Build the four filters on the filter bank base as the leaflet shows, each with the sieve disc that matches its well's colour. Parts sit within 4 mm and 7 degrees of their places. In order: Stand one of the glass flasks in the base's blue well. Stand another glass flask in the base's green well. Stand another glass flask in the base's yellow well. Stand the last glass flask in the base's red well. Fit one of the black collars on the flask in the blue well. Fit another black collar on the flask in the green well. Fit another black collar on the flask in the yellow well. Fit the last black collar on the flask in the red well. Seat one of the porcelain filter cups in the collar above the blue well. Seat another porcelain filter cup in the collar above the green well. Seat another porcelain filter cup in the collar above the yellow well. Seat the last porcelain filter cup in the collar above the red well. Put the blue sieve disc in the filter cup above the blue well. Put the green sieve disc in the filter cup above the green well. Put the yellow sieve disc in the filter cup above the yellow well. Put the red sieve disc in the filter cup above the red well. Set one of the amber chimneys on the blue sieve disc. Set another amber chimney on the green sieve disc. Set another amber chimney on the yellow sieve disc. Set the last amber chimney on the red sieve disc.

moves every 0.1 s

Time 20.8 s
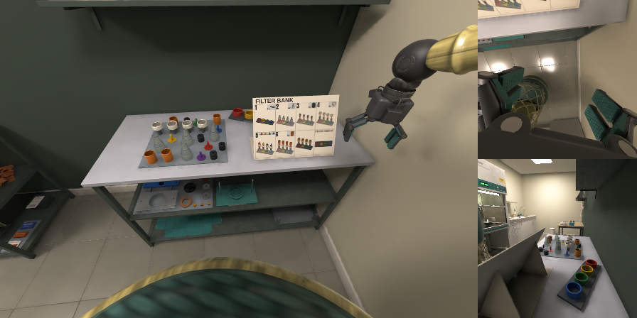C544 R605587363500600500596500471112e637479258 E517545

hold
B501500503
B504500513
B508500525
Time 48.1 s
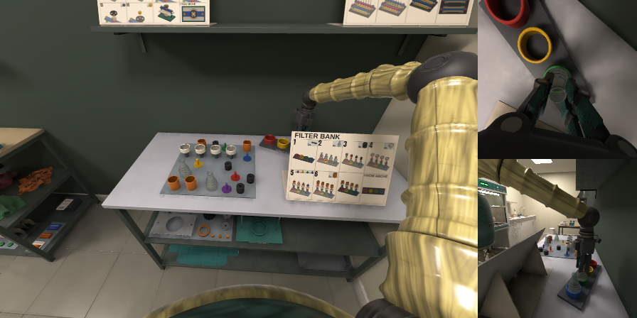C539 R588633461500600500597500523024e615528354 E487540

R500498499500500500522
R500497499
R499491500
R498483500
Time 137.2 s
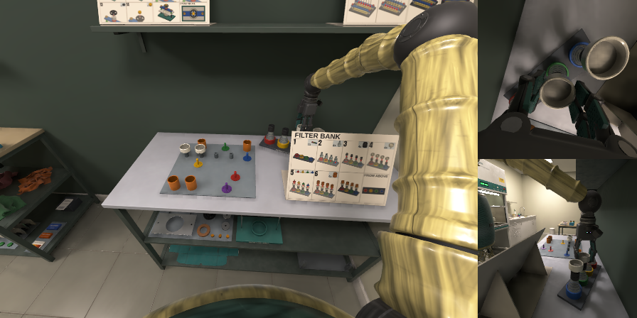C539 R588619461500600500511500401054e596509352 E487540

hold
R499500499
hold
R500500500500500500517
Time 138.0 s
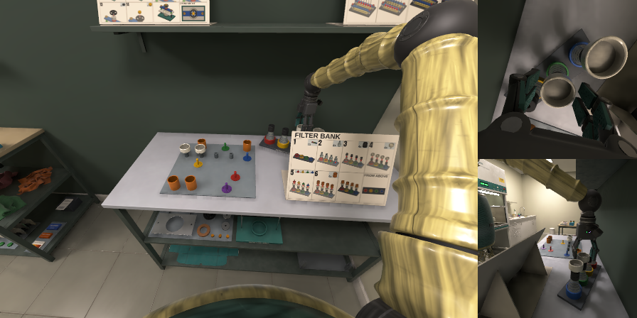C539 R588617461500600500511500401072e595509352 E487540

R495477499500497500500
R488472498500492500500
R478475497500487499500e497488494
R468484496500484499500
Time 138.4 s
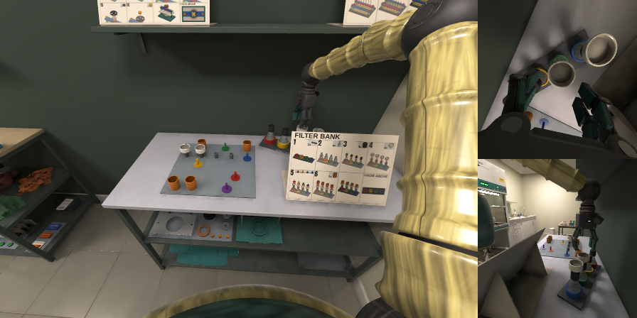C539 R581608460500600500525500403072e594505350 E487540

R463493496500482500500
R461499495500481500500
R461501495500481500500
R461503495500481500500e491502504
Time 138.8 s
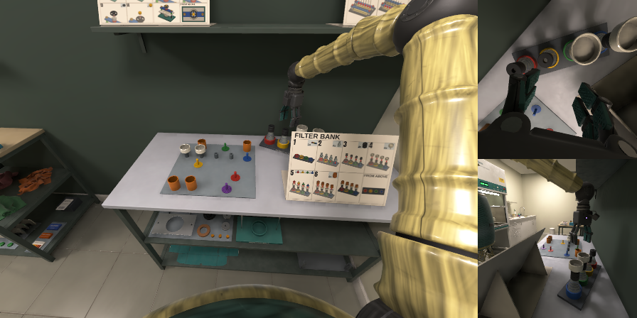C539 R564607458500600500552500414071e589502350 E487540

R461505496500481501500
R463506496500482501500
R462506495500482500500
R460506495500481500500
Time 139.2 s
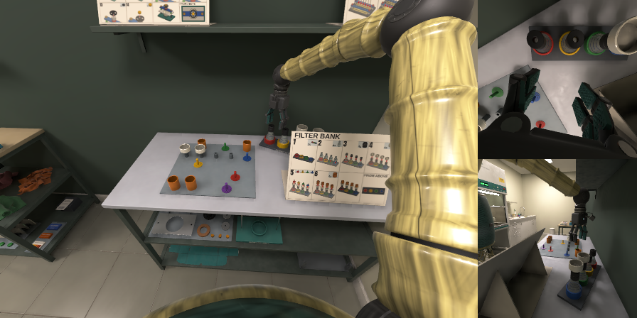C539 R548610456500600500573500432072e584503352 E487540

R461505495500481500500e489505507
R463506496500481500500e490506507
R463506496500482500500e487506507
R461506496500482500500
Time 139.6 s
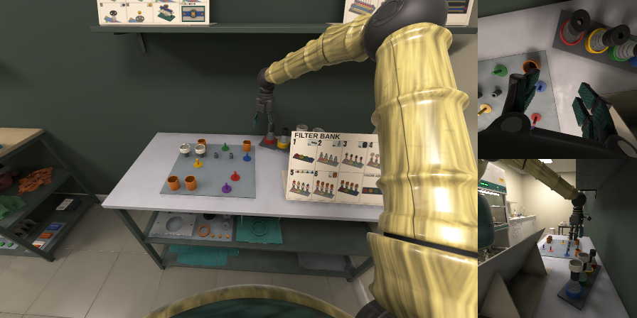C539 R532612455501600500589500455072e579505355 E487540

R461506495500482501500
R462506495500481501500
R463505495500481500500
R462506495500481500500e485509508
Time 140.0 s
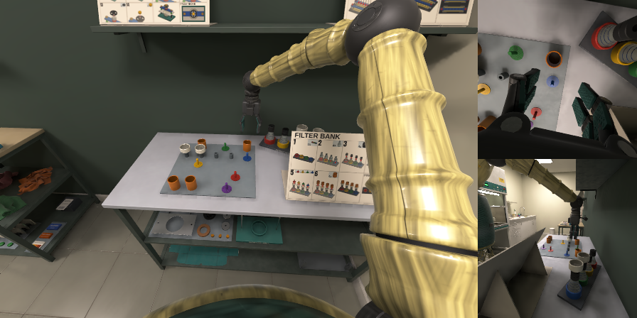C539 R515615453500600500598500483072e571507358 E487540

R461506496500482500500
R462506496500482500500
R462506495500481501500
R462506495500481501500
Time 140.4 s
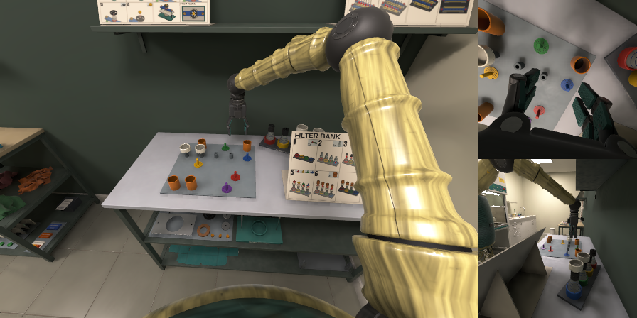C539 R499617451500600500599500511072e564511361 E487540

R462506496500482500500e483511507
R462506496500482500500
R462506496500481500500
R461507495500481500500
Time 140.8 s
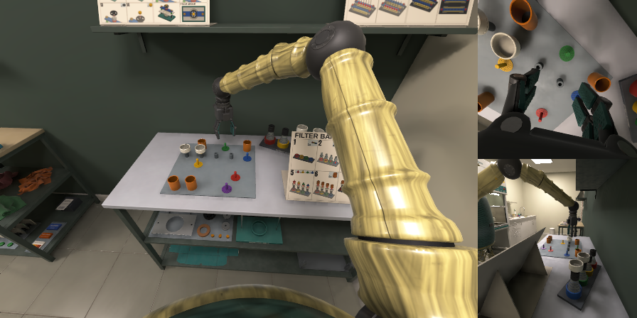C539 R482620449501600500592500538072e555516364 E487540

R461506495500482501500
R462506495500482501500e481514506
R463506496501481500500e480514505
R463507495501481500500
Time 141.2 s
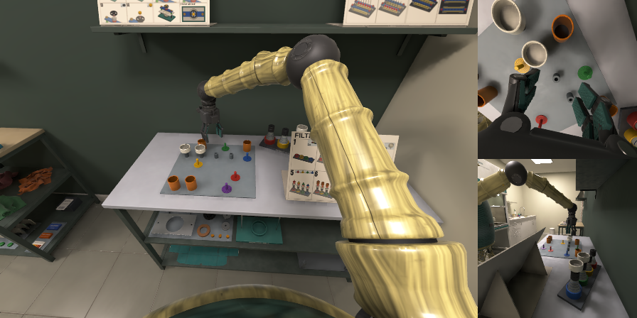C539 R466623447500600500578500563072e545522366 E487540

R462508496500485500500
R462512495500490500500
R468514496500494501500
R478514497
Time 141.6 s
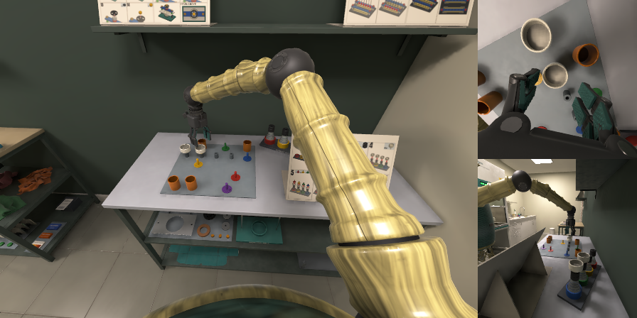C539 R451629445500600499568500573072e534529368 E487540

R489512499
R496510500
R499507499
R500504499e502504502
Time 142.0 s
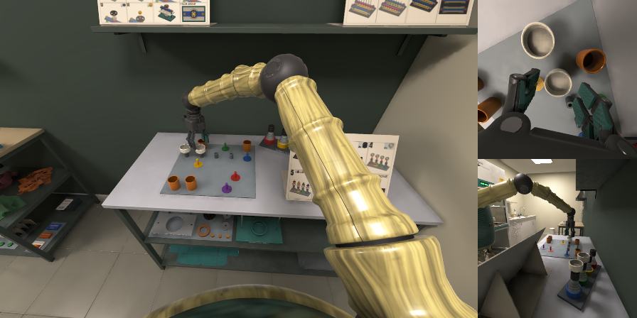C539 R449632445500600500569500573072e531532368 E487540

R500502500
R500502500
hold
hold
hold
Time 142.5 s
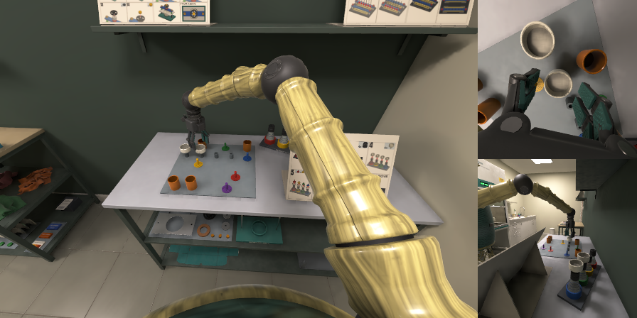C539 R449633445500600500569500573072e531533369 E487540

R500507501
R500514501
R499518501
R500517501
